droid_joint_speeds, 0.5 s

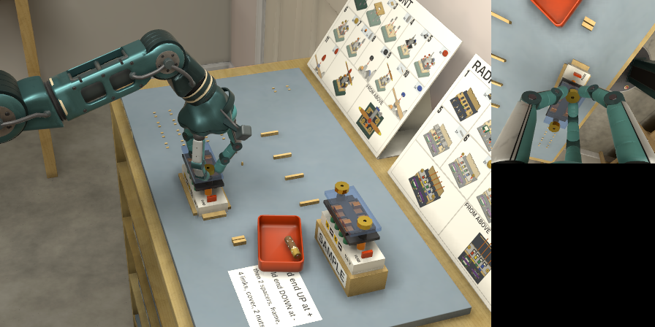R joints 20 16 89 -7 -65 -169, 505 -171 942, 0 0 -100, -86 51 0, 21, tips 0 -18 153, 16 9 153, -16 9 153. Torso joints 824. Base. Camera -174 -954 1737, 56 57 -61, 72 -69 2

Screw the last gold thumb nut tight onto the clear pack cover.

[-0.21, 0.22, -0.33, -0.95, -0.59, 1.72, 0.98, 0.000, 0.025, -0.009, -0.026, -0.016, -0.011, 0.027, -0.015, -0.011, 0.000, 0.000, 0.000, 0.000]
